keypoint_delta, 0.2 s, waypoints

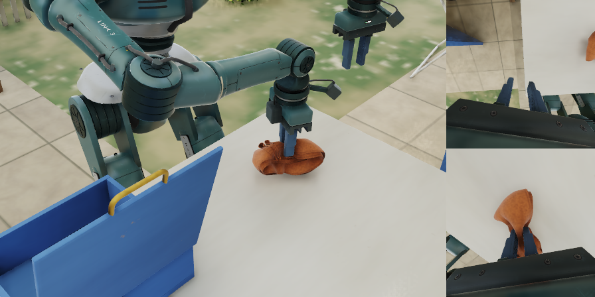R 134 696 917, 1 100 0, 31 0 -95, 13. L 300 609 1130, -1 100 0, -89 0 -46, 30. Base. Camera 768, 0 61 80, 100 0 0

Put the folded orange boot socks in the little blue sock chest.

R500452491499499495500499505 L500500500 B500500500
